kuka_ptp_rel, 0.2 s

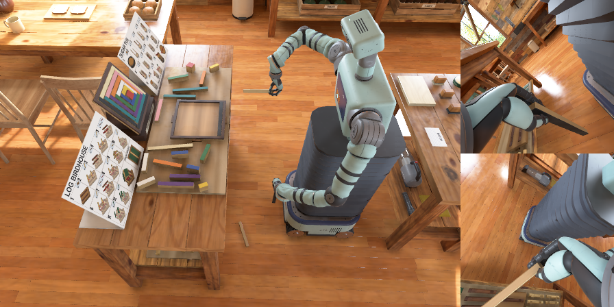R joints 43 72 -38 129 118 -111 -54, 377 -271 872, 47 -22 -85, -74 43 -52, 0, tips -1 39 101, 18 40 105, 3 48 106. L joints 17 27 -48 66 98 -36 -76, 331 117 510, 3 -13 -99, -25 96 -13, 5, tips 13 -30 105, 20 -48 106, 4 -46 106. Torso joints 219. Base. Camera 548 1028 2048, 2 -60 -80, -100 -3 -1

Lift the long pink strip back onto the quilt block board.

R: PTP_REL {A1 1.81, A2 0.02, A3 -0.63, A4 2.50, A5 -2.03, A6 -5.17, A7 -1.47}
L: PTP_REL {A1 -0.01, A2 0.25, A3 -0.11, A4 0.50, A5 -0.31, A6 0.10, A7 0.48}
L: GRIP(0.0)
L: SET_middle({middle_x 0.0, middle_y 1.0, middle_z -1.1})
SET_torso({t1 -1.0})
